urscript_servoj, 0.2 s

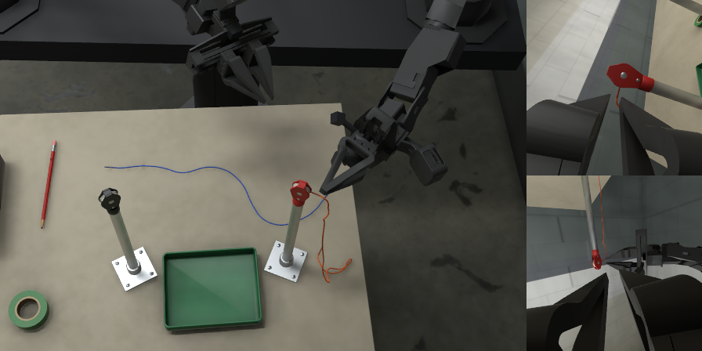R joints 63 28 81 70 -32 -73, 445 67 279, 83 55 -11, -56 82 -16, 14. L joints 26 20 96 153 28 -61, 604 155 291, 78 -62 -1, -5 -6 -100, 12. Camera 1031 22 1178, -45 4 -89, 1 100 4
servoj([1.1028, 0.4876, 1.4097, 1.2285, -0.5533, -1.2731]) # right
rq_move(202) # right
servoj([0.4551, 0.3459, 1.6728, 2.6651, 0.4895, -1.0648]) # left
rq_move(209) # left

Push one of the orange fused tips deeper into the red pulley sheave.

servoj([0.4552, 0.3459, 1.6728, 2.6660, 0.4887, -1.0648]) # left
